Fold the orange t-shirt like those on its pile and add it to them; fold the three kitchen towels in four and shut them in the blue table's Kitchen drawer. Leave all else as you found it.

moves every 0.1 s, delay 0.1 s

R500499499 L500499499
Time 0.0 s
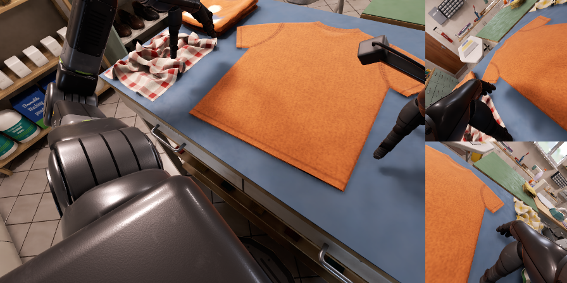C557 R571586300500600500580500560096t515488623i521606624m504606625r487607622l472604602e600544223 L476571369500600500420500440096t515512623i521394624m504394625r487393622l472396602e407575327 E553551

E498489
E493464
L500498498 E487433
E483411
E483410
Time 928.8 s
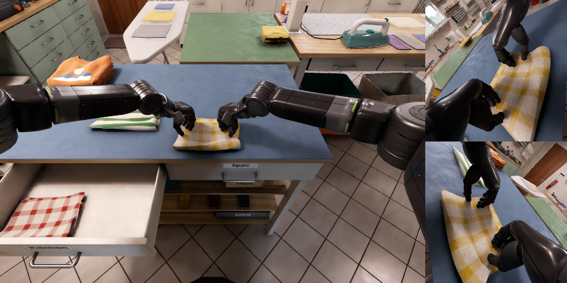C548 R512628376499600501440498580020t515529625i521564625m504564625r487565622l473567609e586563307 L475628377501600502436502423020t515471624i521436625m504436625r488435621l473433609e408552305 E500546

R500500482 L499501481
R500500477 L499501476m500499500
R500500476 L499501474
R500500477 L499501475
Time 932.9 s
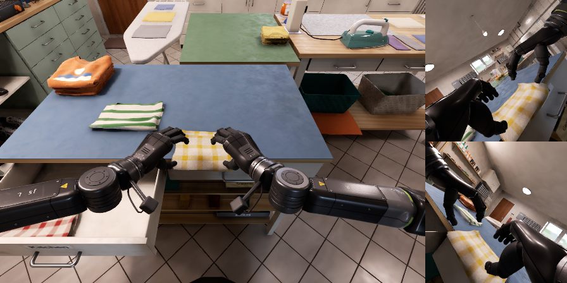C548 R505614339462573556459432561055t515512624i521582626m504582625r487583622l472587610e610593278 L475614339538573556459568439057t515489624i521417625m504417625r487416621l472412610e375583267 E500546

R500518498504500502500t500493500i500506500m500506500r500506500l501502499 L500519498504500498500t500506500i500494500m500494500r500494500l500497499
R501525499503500502500t500498500i500501500m500501500r500501500l500499500 L500525498503500498500t500502500i500498500m500499500r500499500l501500500
R501530498503500502500t500493500i500506500m500506500r500506500l500505498e496519485 L500530498503500498500t500506500i500494500m500495500r500495500l500497499
R501533498503500502500i500505500m500505500r500505500 L499532498503500498500
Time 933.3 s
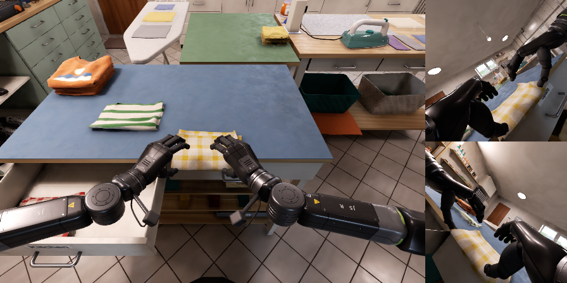C548 R504622339459569560462427557064t514507624i521586626m504587625r487587622l473588609e609600272 L475622339541569560462573443067t515494625i521412625m504412625r487412621l473412609e376591262 E500546

R501523498 L500523498i500497500
R501511499 L500511499
R501501500 Lm500499500r500499500
hold
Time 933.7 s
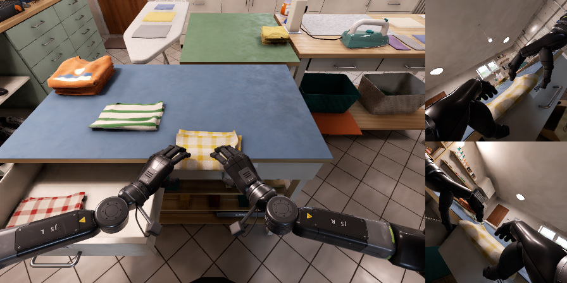C548 R505629338459567562463426555074t514502624i521591626m504591625r487592622l473593608e608604269 L475629338542567562463574445074t515498625i521409626m504409625r487408621l472407608e378595260 E500546

hold
hold
hold
R501499501 L500499501
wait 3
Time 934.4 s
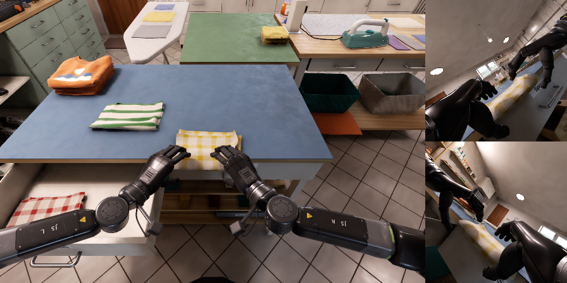C548 R505629338459567562463426556074t514502624i521591626m504591625r487592622l473593608e608604269 L475629338542567562463574445074t515498624i521409626m504409625r487408621l472407608e378595260 E500546

R500502507t501499500i500501500m500501500r500501500l500501500 L501502507t500501500i500499500m500499500r500499500l500499500e502500506
R500505514 L501505514e505502509
R501505519 L501505519
R501502520i500501500l500499500 L501503519t501500500
R501500519t500505500i500499500m500498500 L501500519
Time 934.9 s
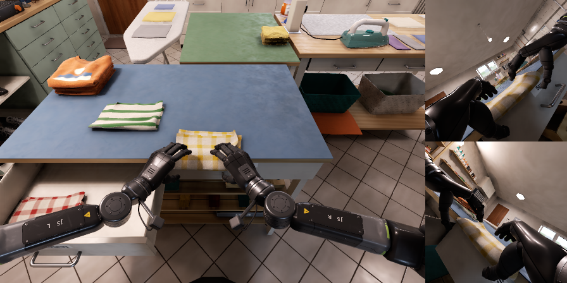C548 R505631343459567562463426556076t515501625i521592626m504592625r487593622l473594607e606604271 L475631344542567562463574445076t515499624i521408626m504408625r487407621l472407608e380596264 E500546

R501499517t500501500m500499500r500499500 L501499518r500501500l500499500
R501499514t500503500m500499500r500494500l500496502 L500499514t500495500i500502500m500501500
R501499509i500499500m500497500r500498500l500497501 L500499509t500498500m500502500r500502500l500502501
R501499504i499500500m500499500r500496500l500496502 L499498504i500501500m500501500r500505500l500505501
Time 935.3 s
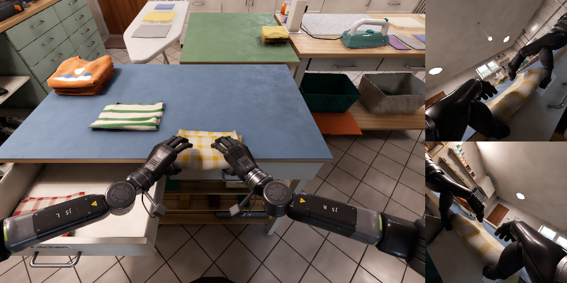C548 R505631350458567562463426556072t515504625i521591626m504591625r487589622l473592608e604604273 L475631350542567561463574445073t515496625i521409626m504408625r487408621l472407608e382597266 E500546

Rt500507500i500497500m500498500r500497500l500497501 Lt500493500i500504500m500503500r500506500l500506501
R501497499t500504500i500496500m500496500 L499497499t500496500i500504500m500505500r500504500
R502496498t499504500i500494500m500495500r500495500l500495500 L499497497t500496500i500504500m500505500r500505500l500503500
R503496497t499504500m500495500 L498496497t500496500i500505500m500505500r500504500l500503500
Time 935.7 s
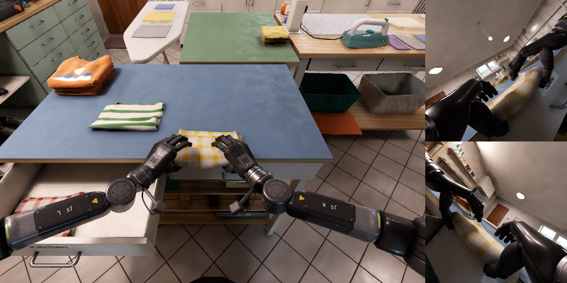C548 R505631351459567562463426556064t516508625i521588626m504587625r487586622l473588610e605603274 L475631351542567562463574445064t515492625i521413625m504413625r487414621l472413609e382596266 E500546

R502496496i500496500m500495500r500495500l500497499 L498497497m500505500r500505500l500505500
R502497497t500504500i500496500m500495500r500495500l500497500 L498496497t500496500i500505500m500505500r500505500
R502497497t500504500i500493500m500495500r500495500l500495500 L499496497t500496500i500505500m500505500r500505500l500505500
R502497498t500504500i500495500m500495500r500495500l500495500e503495501 L499497497i500505500m500505500r500505500l500504500
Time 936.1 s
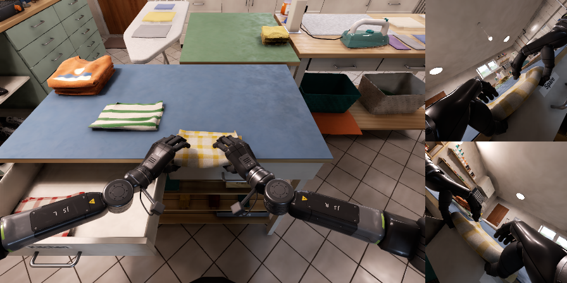C548 R506630349459567562463426556055t515512625i521583626m504581625r487580622l473582609e606603273 L474629350542567562463574445054t516488625i521418626m504418625r487420621l472419609e381595265 E500546

R502497498t500504500i500495500m500495500r500495500l500496500 L499497498t499496500i500505500m500505500r500505500l500506500
R502497498t500504500i500495500m500495500r500495500l500496500 L499497498t499496500i500505500m500505500r500505500
R502498497t500506500i500494500m500495500r500494500l499495500 L499497498t500494500i500505500m500505500r500505500l500505500
R502498497t500504500i500494500m500495500l499495500 L499498498i500505500m500505500r500505500l500504500
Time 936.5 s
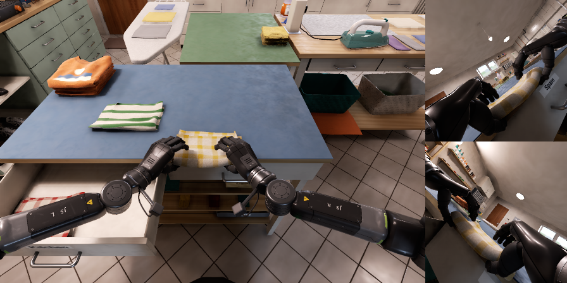C548 R507629349459567562463426556043t515517625i521576626m504575625r487574622l473576609e607602273 L474629349542567562463574445044t515483625i521425626m504425625r487426622l472425609e380595265 E500546

R501498498t500504500i500495500m500495500 L499498498t500495500i500505500m500505500
R501498499t500505500m500497500l500498500 Lt500495500
Rt500503500i500498500m500499500r500497500l500496500 L500498499m500501500r500504500l500504500
Rt500508499i500495499m500498500r500493500l500493500 Lt500491498i500505499m500503499r500506500l500506500
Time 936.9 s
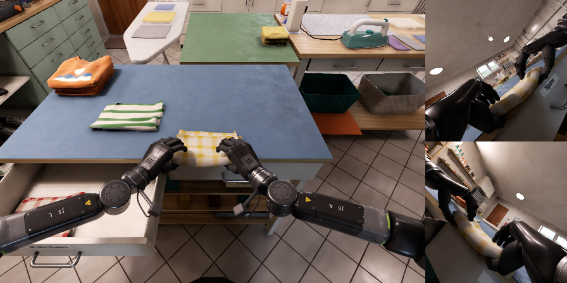C548 R507629348459567562463426556032t515522625i521570626m504570625r487570622l472572609e607601273 L473629349542567562463574445032t515477625i521430626m504430625r487430622l472428609e380595265 E500546

Rt500502500i500499500m500499500r500500499l500501500 Lt500499500i500501500m500501500r500499500l500499500
Ri500501500m499500500r500503500l500503500
Rm500501500r500504500 Li500498500
hold
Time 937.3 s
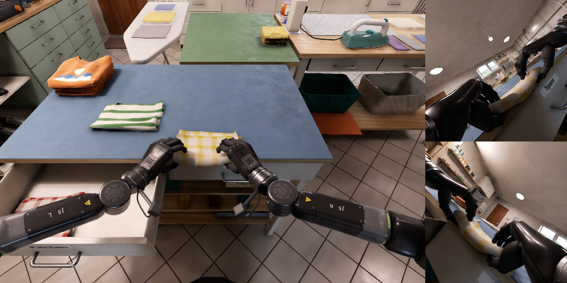C548 R507628348459567562463426556028t515525625i521569625m504569625r487569622l472571609e607601273 L473628349542567562463574445029t515475624i521432625m504431625r487431622l472429609e380595265 E500546

hold
R503500496t500506500i500495500m500495500r500495500l500495500 L498500496t500494500i500504500m500505500r500505500l500505500
R505500494 L495500494
R505500494t500506500i500494500m500495500r500495500l500495500 L495500494t500494500i500504500m500505500r500505500l500505500
Rt500505500i500494500m500495500r500495500l500495500 Lt500495500i500504500m500505500r500505500l501505500
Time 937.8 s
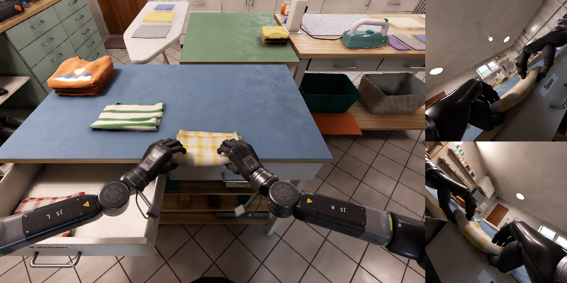C548 R508629347459567562463426556020t515530625i521565626m504565625r487565622l472568609e608601271 L472629347542567562462574445021t515471625i521434625m504435625r487434622l472433609e379594263 E500546

Rt500505500i500494500m500495500r500495500l500495500 Lt500495500i500504500m500505500r500505500l501505500
Rt499505500i500494500m500495500r500494500l500495500 Lt500494500i500505500m500506500r500505500l500505500
Rt499506500i500494500m500495500r500494500l500495500 Lt499493499i500506500m500506499r500505500l500505500
Rt499506500i500493500m500495500r500494500l500495500 Lt499496499i500507500m500507499r500505500l500505500
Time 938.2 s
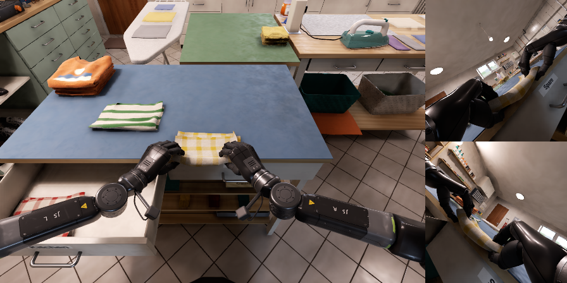C548 R509629347459567562463426556010t515534625i521559626m504559626r487559622l472562609e609601271 L472629347542567562463574445017t516469626i521436626m504439626r487440622l472438609e379594263 E500546

Rt500507499i500492499m500494499r500494500l500495500 Li500508499m500508499r500505500l500505500
Rt500506499i500490498m500493499r500494499l500494500 Lt500492498i500505498m500503498r500505500l500504500
Rt500505498i500495498m500493499r500493499l500494500 Lt501483496i500508497m500505497l500503500
Rt499505498m500493499r500494499l500494500 Lt501476493i499511496m500506496l500502500
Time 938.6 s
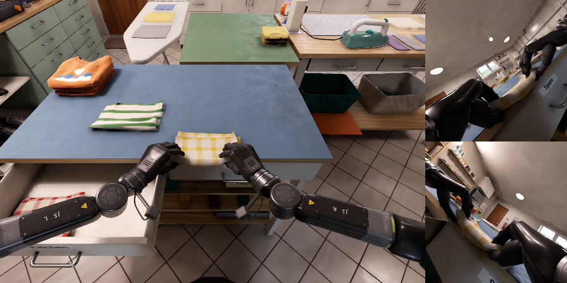C548 R509629347458567562463426555006t516534626i522555627m504555626r487553622l472555609e608601271 L472629347542567562463574445016t515471626i521439626m504441627r487446622l472444609e379594263 E500546

Rm500493499r501495500l501495500 Lt501476492i499513496m500507497
Rt499510497i499494498m500497498
Rt499516495i499491497m501496497
Rt500522493i499488496m501495496r500498499
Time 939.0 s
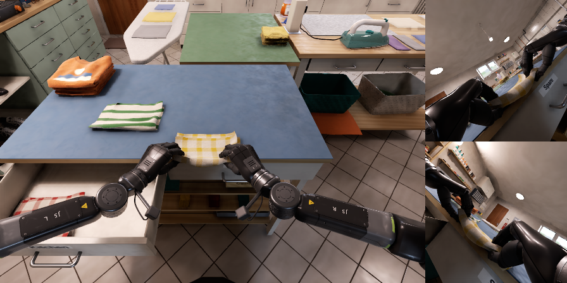C548 R508629347458567562463426555005t517534625i521555626m503553626r488549622l473549609e608601271 L472628347542567562463574445005t516461624i521440626m504442626r487447622l472446609e379594263 E500546

Rt500523492i499487495
hold
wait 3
R501496500499500499500 L499496500499500501500
R502493500 L499493500498500501500
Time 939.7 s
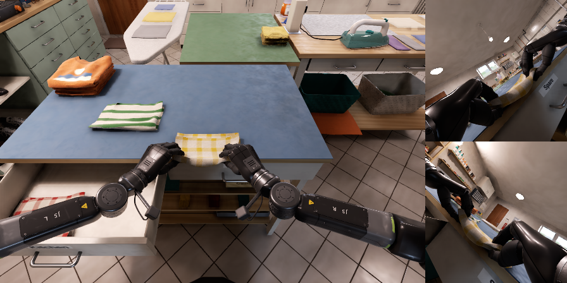C548 R508628347458567562463426556003t517536625i521555626m504553626r487549622l473549609e608601272 L472628347542567561462574445005t516461624i521440626m504442626r487447622l472446609e379594263 E500546

R502489501498500499500 L499488501498500501500
R502487501497501498500 L499486502497500502500
R502483502495501497500 L499483502496500503500
R502481502494500495500 L499481503494500505500
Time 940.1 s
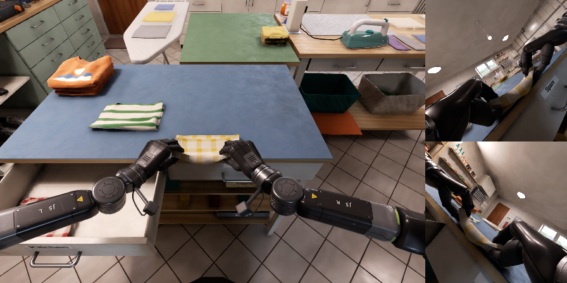C548 R508624347460570559461429558002t517537625i521555626m504553626r487549622l473549609e610596275 L472624347540570559461571442004t516460623i521440626m504443625r487447622l472446609e377589266 E500546

R502478503492500495500 L499478503492500505500
R501476503492500494500 L499475503492500506500
R502474504492501494500e502463522 L499473503492499506500e496460519
R502473503493500494500 L499473503493499506500
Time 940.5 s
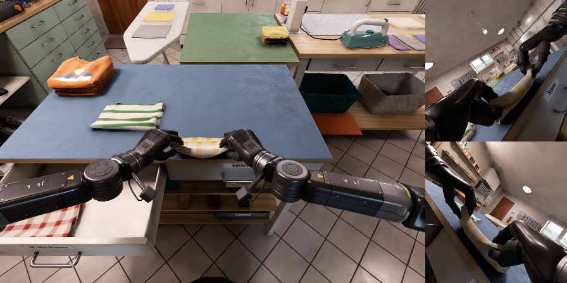C548 R508616348465578552456438565002t517537625i521555626m504553626r487549622l473549609e611585283 L472615348535578551456562435003t516460623i521440626m504443625r487447622l472446609e376576273 E500546

R502481502495500496500 L499481502495500504500
R502491500497500498500 L498491501497500502500t500486495
hold
hold
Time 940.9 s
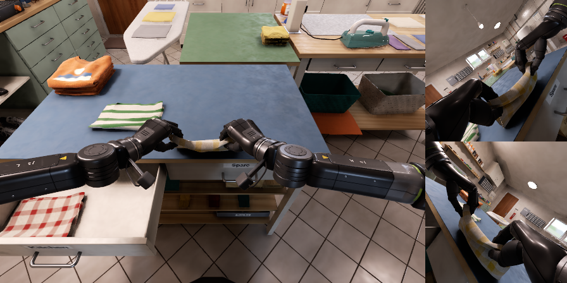C548 R509611348467582548454442568002t517537625i521555626m504553626r487549622l473549609e611578286 L472611349533582547454558432003t517460623i521439626m504443625r487447622l472446609e375570275 E500546

Lr500501500
R503493501499500499500 L500493501
R505483504498500498500 L501483503498500502500
R507474506497500498500 L504474505497500503500
R509473505497500497500 L505472505497501503500
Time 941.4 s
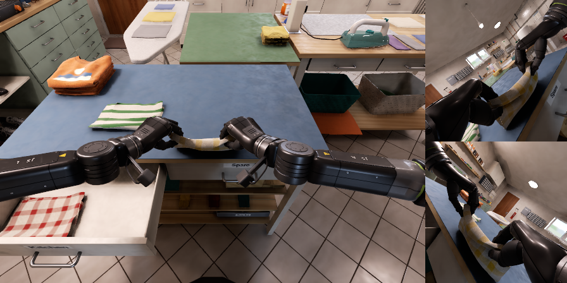C548 R509607349468583546453444568002t517537625i521555626m504553626r487549622l473549609e612574287 L473608350532583546453556432003t517459623i521439626m504443625r487448622l472446609e376565278 E500546

R511475504497500497500 L507474503496501503500
R511477502497499497500 L508477502496501503500
R512479500496499497500 L509478500497500503500
R514480498e509475495 L510480498498500502500e507479509
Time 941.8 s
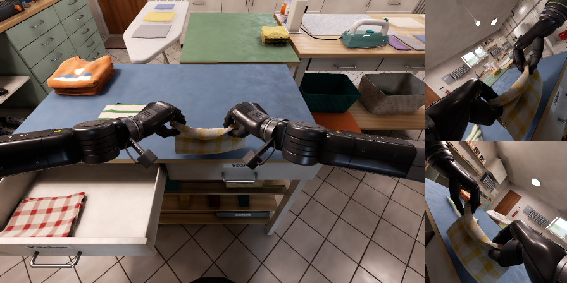C548 R512599351470586542451448570002t518537625i521556626m504553626r487548622l473549609e614564287 L476599351530586541450551430003t517459623i521439626m504443625r487448622l472446609e378557282 E500546

R516482497497501498500 L513482496498500502500e508480511
R519484495498501498500 L515485496498500502500e512485513
R517489496498501498500 L513488496498500502500
R511493497 L507492497
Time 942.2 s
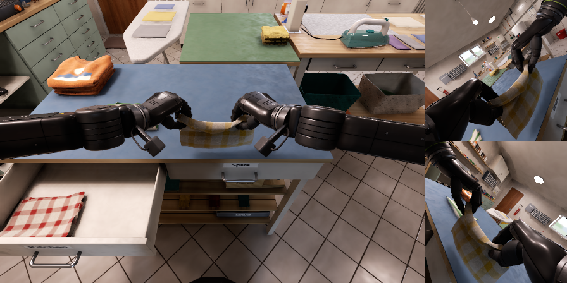C548 R518592349472588539450452572002t518537625i521556626m504553626r487548622l473549609e618557284 L481593350528588539449548428003t518459623i521439626m504443625r487448622l472446609e382551286 E500546

hold
hold
hold
hold
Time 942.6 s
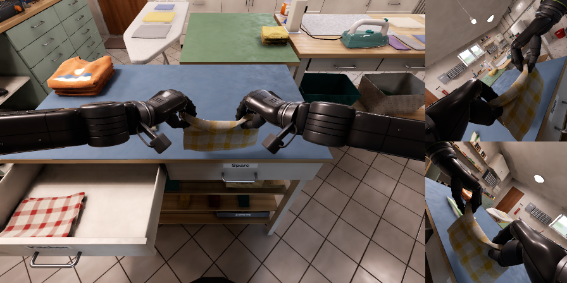C548 R519592349473588539450453572002t518537625i521556626m504553626r487548622l473549609e618557283 L482592349528588538449547428003t518459623i521439626m504444625r487448622l472446609e382551287 E500546

hold
hold
B499501500
B497509500
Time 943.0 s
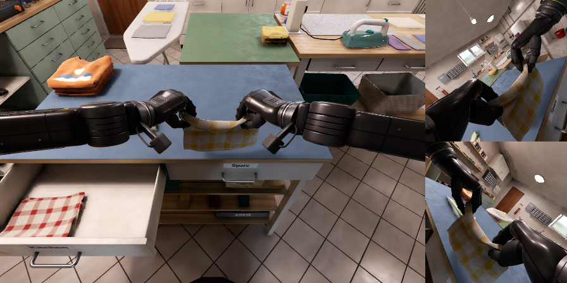C548 R519592349473588539450453572002t518537625i521556626m504553626r487548622l473549609e618557283 L482592349528588538449547428003t518459623i521439626m504444625r487448622l472446609e382551287 E500546

B492521500
L495499499500499500500 B487536500
B482547500
B479555500
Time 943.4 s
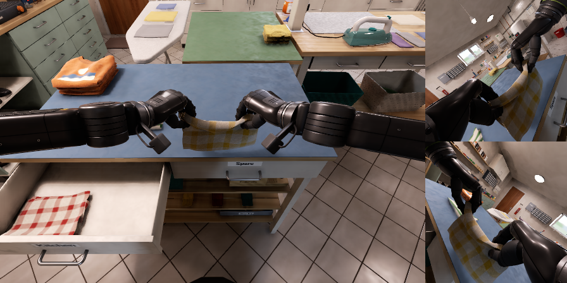C548 R518592349472588538450453573002t518537625i521556626m504553626r487548622l473549609e613557282 L481592349527588538449547428003t518459623i521439626m504443625r487448622l472446609e377551285 E500546

B477559500
B477560500
L501499500 B478557499
B481550500
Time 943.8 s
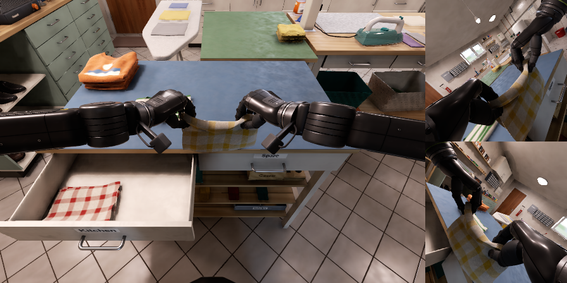C548 R519592349473588539450453572002t518537625i521556626m504553626r487548622l473549609e616557282 L482592349527588538449547428003t518459623i521439626m504443625r487448622l472446609e380551286 E500546

B484540500
R505500501500500500500 B489529500
B494515500
B499509500
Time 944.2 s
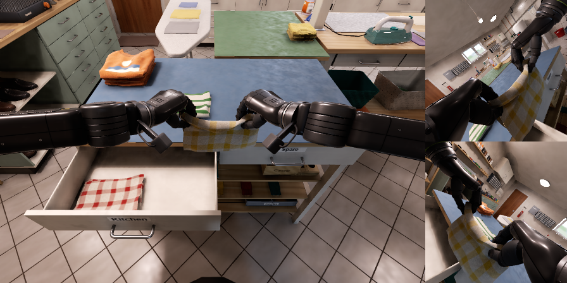C548 R520591349473588539450453572002t518537625i521556626m504553626r487548622l473549609e620557284 L483592350528588539449547428003t518459623i521439626m504443625r487448622l472446609e384551288 E500546

B500516500
B500532500
B500546500
B500554500
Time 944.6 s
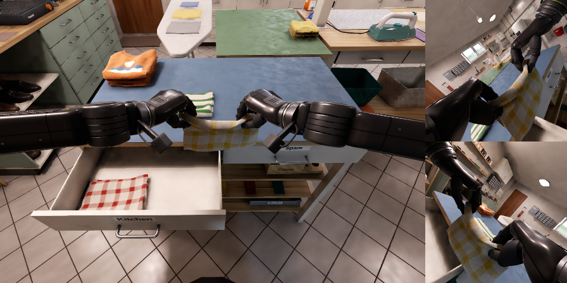C548 R518592349472588538450452572002t518537625i521556626m504553626r487548622l473549609e611557284 L481592349526589538449546428003t518459623i521439626m504444625r487448622l472446609e376551286 E500546

R494498498 B500556500
B500551500
B500540500
B500526500
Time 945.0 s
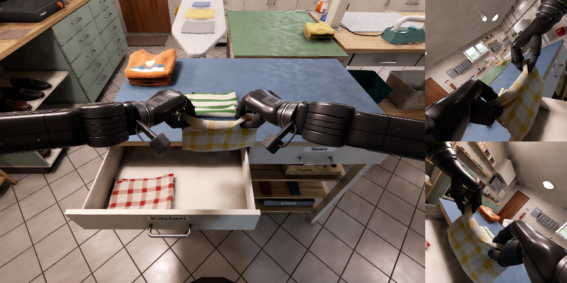C548 R520591349473588539449453572002t518537625i521556626m504553626r487548622l473549609e619557283 L483592349528588538450547428003t518459623i521439626m504443625r487448622l472446609e383551287 E500546

B500511500
hold
hold
hold
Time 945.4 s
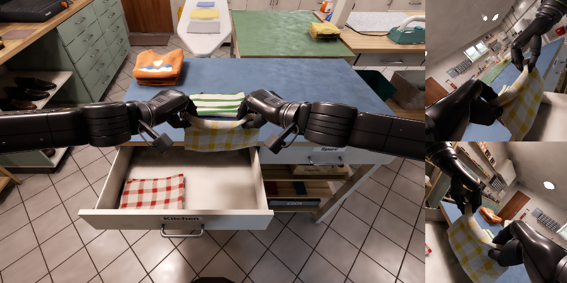C548 R520592349472588539450453572002t518537625i521556626m504553626r487548622l473549609e619557283 L483592349527588538449547428003t518459623i521439626m504443625r487448622l472446609e383551288 E500546

hold
hold
hold
hold
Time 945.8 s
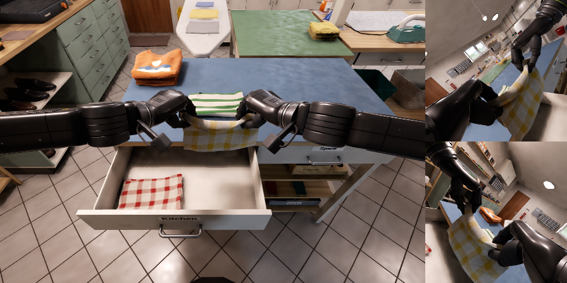C548 R519592349473588539450453572002t518537625i521556626m504553626r487548622l473549609e618557283 L482592349527588538449547428003t518459623i521439626m504443625r487448622l472446609e383551287 E500546

hold
R501508499501500500500 L501508499501500500500
R502518499501500501500 L500518499501500499500
R502526499501500501500 L499526499501500499500
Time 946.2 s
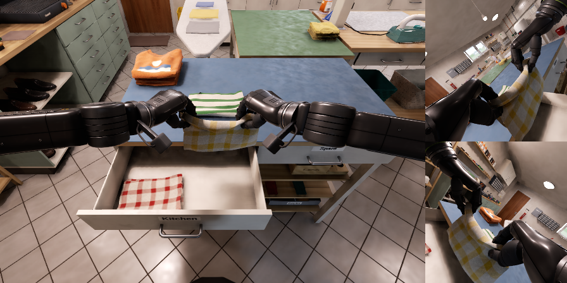C548 R519594349472588539450452572002t518537625i521556626m504553626r487548622l473549609e618559283 L483594349527588539449548428003t518459623i521439626m504443625r487448622l472446609e382554287 E500546

R503526499502500501500 L499526500502500499500
R503527500 L499527500
R503529501 L499528500502499499500
R503530502502501500500 L499529501502499499500e502523498
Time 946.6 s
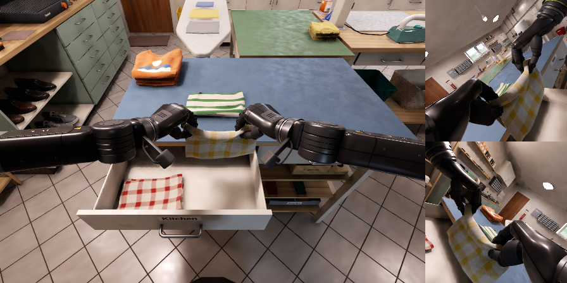C548 R519604349471587541450450571002t518537625i521556626m504553626r487548622l473549609e618567282 L483604350529587540450549429003t518459623i521439626m504444625r487448622l472446609e383563287 E500546

R502532502502501501500 L499531502502499499500e503523498
R502534505503500502500 L499533505503500499500e503525497
R502536508503500502500 L499535507503500498500
R502536509503500502500 L498536509503500498500
